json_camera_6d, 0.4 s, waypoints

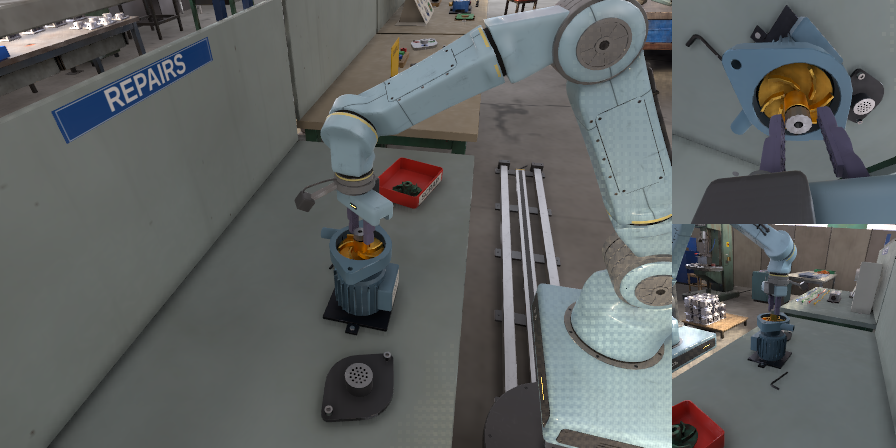R 36 6 750, 5 80 60, 58 47 -67, 32. Camera 648, -6 -79 -61
{"arm": {"position": [0.036, 0.006, 0.750], "rotation": [0.814, -0.382, 0.437, 0.578, 0.466, -0.670], "gripper": 0.032}}

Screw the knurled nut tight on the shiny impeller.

{"arm": {"position": [0.029, 0.013, 0.741], "rotation": [0.066, -0.603, 0.795, 0.996, -0.008, -0.089], "gripper": 0.032}}
